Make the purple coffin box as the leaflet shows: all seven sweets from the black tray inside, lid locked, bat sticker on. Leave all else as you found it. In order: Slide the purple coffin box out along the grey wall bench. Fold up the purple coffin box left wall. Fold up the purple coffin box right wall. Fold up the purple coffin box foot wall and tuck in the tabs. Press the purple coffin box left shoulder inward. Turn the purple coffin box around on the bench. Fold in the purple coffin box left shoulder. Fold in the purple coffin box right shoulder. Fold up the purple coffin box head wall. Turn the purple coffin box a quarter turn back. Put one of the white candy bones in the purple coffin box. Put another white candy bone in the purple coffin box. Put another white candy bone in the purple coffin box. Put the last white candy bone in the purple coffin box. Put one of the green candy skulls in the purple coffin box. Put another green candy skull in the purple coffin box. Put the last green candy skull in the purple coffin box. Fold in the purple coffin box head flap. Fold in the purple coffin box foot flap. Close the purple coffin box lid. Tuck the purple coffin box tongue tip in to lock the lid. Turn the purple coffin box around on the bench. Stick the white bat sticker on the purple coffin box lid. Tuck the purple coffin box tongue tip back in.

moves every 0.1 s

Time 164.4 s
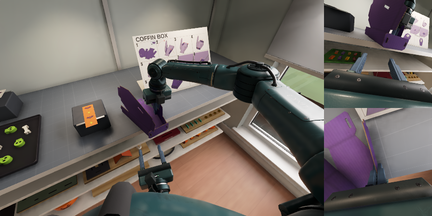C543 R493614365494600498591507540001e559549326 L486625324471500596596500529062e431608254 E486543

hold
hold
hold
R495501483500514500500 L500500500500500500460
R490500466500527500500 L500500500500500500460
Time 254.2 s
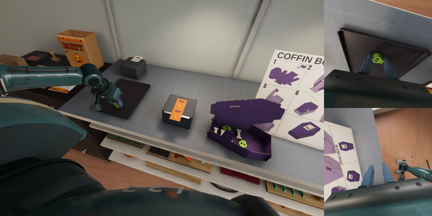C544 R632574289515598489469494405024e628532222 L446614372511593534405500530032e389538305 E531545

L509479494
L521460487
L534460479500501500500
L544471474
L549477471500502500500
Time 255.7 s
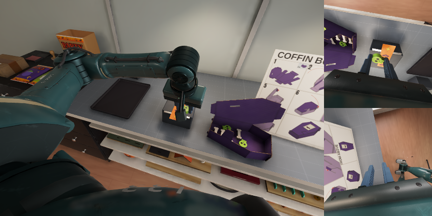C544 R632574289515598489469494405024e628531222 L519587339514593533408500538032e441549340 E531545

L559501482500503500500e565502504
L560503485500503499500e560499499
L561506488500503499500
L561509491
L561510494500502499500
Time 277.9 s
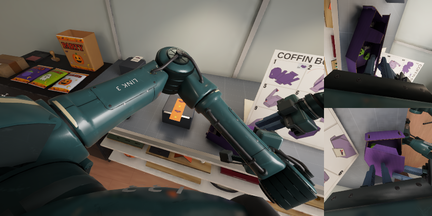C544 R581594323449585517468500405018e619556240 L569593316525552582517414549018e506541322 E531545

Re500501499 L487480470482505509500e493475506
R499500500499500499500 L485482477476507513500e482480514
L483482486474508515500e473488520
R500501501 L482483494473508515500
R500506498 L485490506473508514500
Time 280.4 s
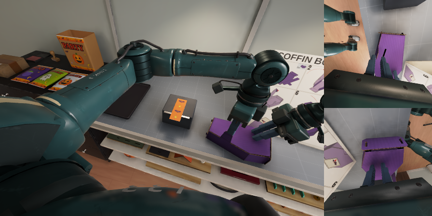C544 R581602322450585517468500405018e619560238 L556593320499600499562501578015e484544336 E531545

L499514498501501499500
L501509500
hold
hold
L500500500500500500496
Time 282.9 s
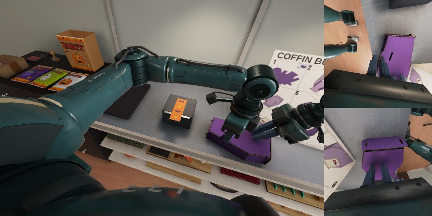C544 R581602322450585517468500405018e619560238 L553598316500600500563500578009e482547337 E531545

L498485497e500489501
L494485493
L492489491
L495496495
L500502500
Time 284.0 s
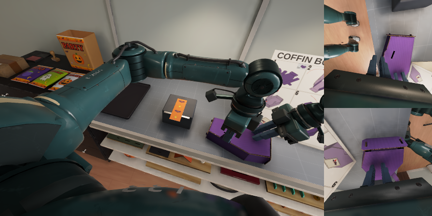C544 R581602322450585517468500405018e619560238 L551594314500600500563500578009e481544337 E531545

L502502503
L502504505
L502506504
L502505503
L503504503
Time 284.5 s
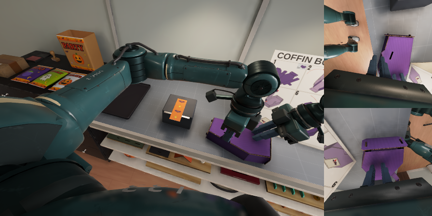C544 R581602322450585517468500405018e619560238 L552596316500600500563500578009e481545337 E531545

L503504504
L503505504
L503506503
L502506502
L502506501
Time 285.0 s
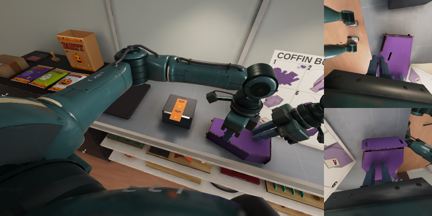C544 R581602322450585517468500405018e619560238 L553598317500600500563500578009e482546337 E531545

L502505502
L503505504
L504505505
L504505504500500500496
L503505503
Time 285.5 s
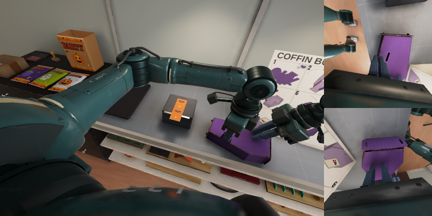C544 R581602322450585517468500405018e619560238 L555601319500600500563500578003e482547336 E531545

L502504503500500500497
L501505501
L500505501
hold
hold
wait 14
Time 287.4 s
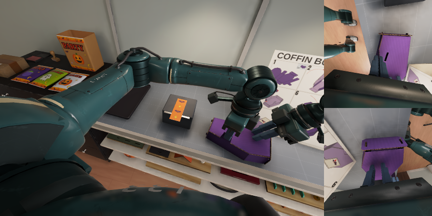C544 R581602322450585517468500405018e619560238 L556601320500600500563500578001e483547336 E531545

L500505501500499500510
L501505502
L502502502499500500515
L502499502
L502499503500500500500
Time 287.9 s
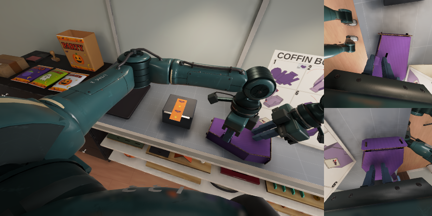C544 R581602322450585517468500405018e619560238 L556602320500600500563500578022e483548336 E531545

hold
L501500501
hold
hold
hold
L500497499
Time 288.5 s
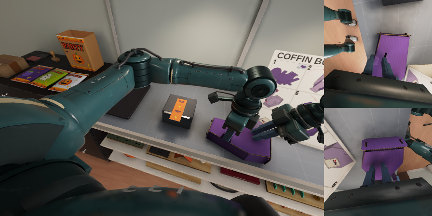C544 R581602322450585517468500405018e619560238 L556601321500600500562500578022e483548336 E531545

L500494499
L503495503
L506499507
L507502509
L507504508
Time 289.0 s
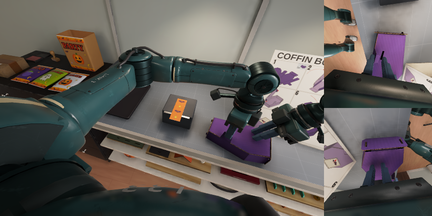C544 R581602322450585517468500405018e619560238 L558600323500600500563500578022e485547335 E531545

L506506508
L505507507
L504507505
L503506502
L502506501
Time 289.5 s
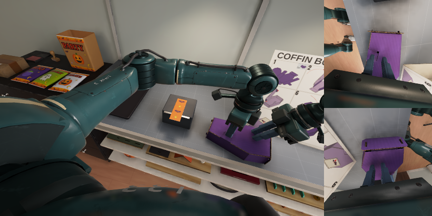C544 R581602322450585517468500405018e619560238 L560603325500600500562500578022e486548334 E531545

L501506501
L501506501
L501506501
hold
hold
hold
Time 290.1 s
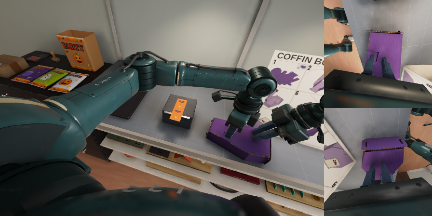C544 R581602322450585517468500405018e619560238 L561604326499600500563501578022e487549334 E531545

R500492500 L501494501
R500482500e503489501 L501483501e500488501
R500483500 L500475501
L499475500
R500499500 L500485500
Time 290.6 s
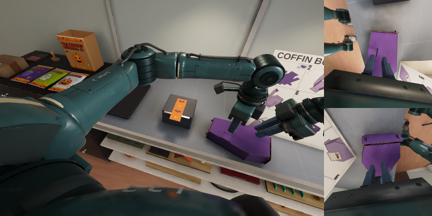C544 R581597321450585517468500405018e620557238 L560597326500600500563500578022e486544335 E531545

R500500501 L500495500
hold
hold
hold
R510489483499509505506 L494505511500491500540
R519478466498519511500 L488510520500482500540
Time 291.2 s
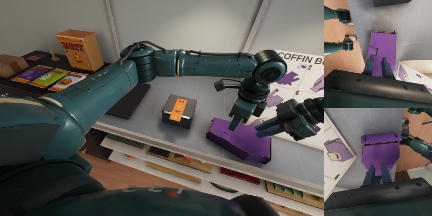C544 R582595319449584518464498407021e622557234 L559595327500600500559500581022e485544335 E531545

R525480458497526515500 L491508515500486500540
R525488458496530518500 L497503505500495500540
R526493458495533520500e509493425 L500500501500499500540
R527494458495534520500 L500500500500500500540
R527493458496533519500 L500500499500500500540
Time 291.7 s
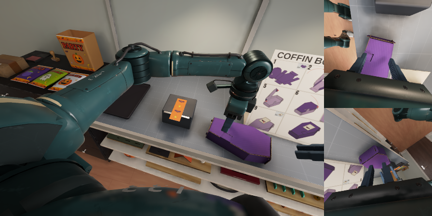C544 R595588297442568544424474441024e628554197 L557597331500600500548500588068e482545336 E531545

R528493458496533519500 L500500500500500500540
R529494459495533519500 L500500500500500500533
R530495458495533520500
R530495458496532519500
R531495457496533519500
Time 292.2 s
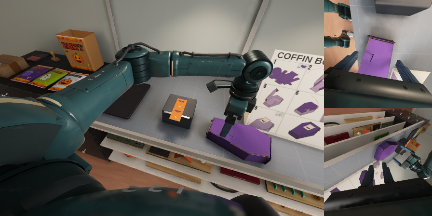C544 R611585274456554572419441495024e619535164 L557597331500600500548500588110e482545336 E531545

R531495457495533519500e468467461
R531495456495533519500e465482462
R531495456496533519500e463492464
R531496456496533519500e462497467
R531497455495533519500e462499471
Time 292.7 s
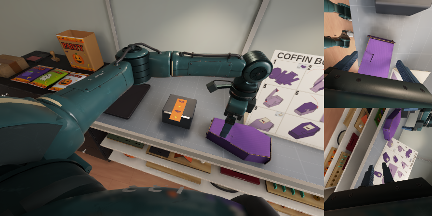C544 R628582251488550586458419541024e599525144 L557597331500600500548500588110e483545336 E531545

R530497455495532519500e464498476
R531497454496533519500e467496481
R529498457496531517500e472495486
R518499473497520511500e484496493
R507500491
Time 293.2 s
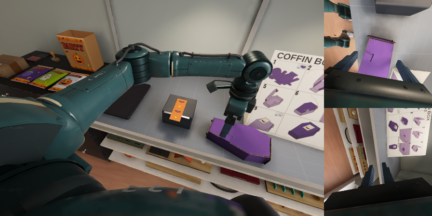C544 R642581229516557580511418556024e584524135 L557597331500600500548500588110e483545336 E531545

hold
hold
R499500500
hold
hold
L500500499
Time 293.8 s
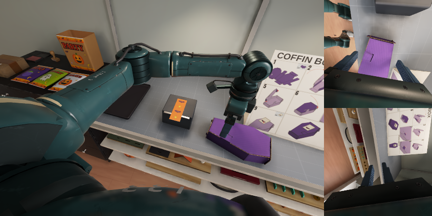C544 R643582229517557580511418556024e584524135 L557597331500600500548500588110e482545336 E531545

hold
hold
hold
L499513500
L498527501
L498533501
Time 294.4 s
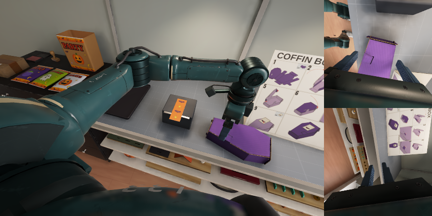C544 R643582229517557580511418556024e584524135 L557601331500600500548500588110e482548336 E531545

L498530501
L499518500
L500506500
L500501500
L500500500500500500497
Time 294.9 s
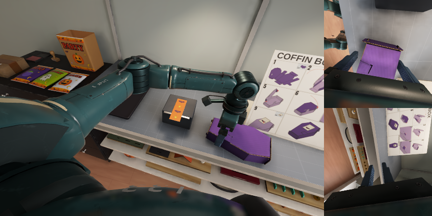C544 R643582229517557580511418556024e584524135 L556611331500600500548500588110e482553336 E531545

hold
L500500500500500500497
L500500500500500500497
L500500500500500500497
L500500500500500500497
